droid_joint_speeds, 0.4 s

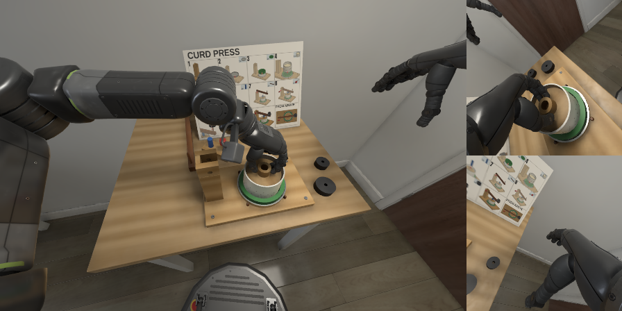R joints 127 69 -85 103 -91 84 -152, 507 -344 229, 0 0 -100, 99 12 0, 96, tips 15 -22 118, 21 115 119, 4 115 120, -13 116 117, -28 113 96. L joints 116 27 -93 113 100 -51 6, 400 -54 104, 0 0 -100, -17 99 0, 29, tips 15 -25 125, 24 -70 125, 7 -69 125, -11 -43 56, -22 -41 51. Torso joints 175. Base. Head 4 40. Camera 164 4 431, 64 5 -77, 7 -100 -1

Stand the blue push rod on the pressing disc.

[0.00, 0.00, 0.00, 0.00, 0.00, 0.00, 0.00, 0.00, 0.000, 0.000, 0.000, 0.000, 0.000, 0.000, 0.000, 0.000, 0.000, 0.000, 0.000, 0.000, 0.000, 0.000, 0.000, 0.03, 0.02, 0.06, -0.02, 0.07, -0.06, -0.03, 0.47, 0.000, 0.027, 0.000, -0.001, -0.021, 0.000, 0.000, -0.023, 0.000, 0.001, 0.005, 0.014, 0.000, 0.003, 0.011, 0.000, 0.000, 0.000, 0.000, 0.00, 0.00]
